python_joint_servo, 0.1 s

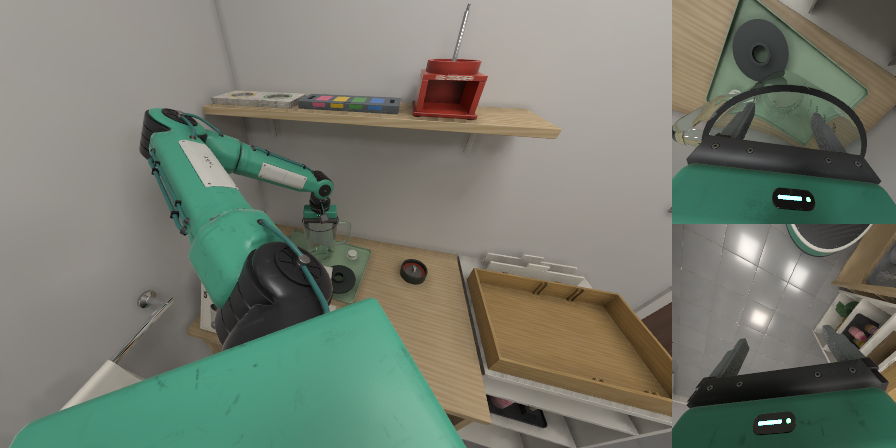R joints 29 67 -33 124 -107 100 -136, 442 -370 219, 0 0 -100, 0 100 0, 110. L joints 54 115 -85 110 95 -60 63, 260 677 195, -2 0 -100, -94 35 2, 83. Torso joints 766. Base. Head 68 39. Camera 84 82 748, 28 72 -63, 93 -37 0
right.servo_j([0.511, 1.168, -0.568, 2.164, -1.873, 1.747, -2.367])
right.gripper.move(0.110)
left.servo_j([0.948, 2.008, -1.492, 1.915, 1.654, -1.040, 1.104])
left.gripper.move(0.083)
torso.move(0.766)
base.move(0.000, 0.000, 0.000)
head.move(1.194, 0.679)

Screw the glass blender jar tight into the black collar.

right.servo_j([0.508, 1.171, -0.567, 2.165, -1.873, 1.744, -2.367])
left.servo_j([0.926, 1.884, -1.390, 1.908, 1.603, -1.103, 1.483])
left.gripper.move(0.092)
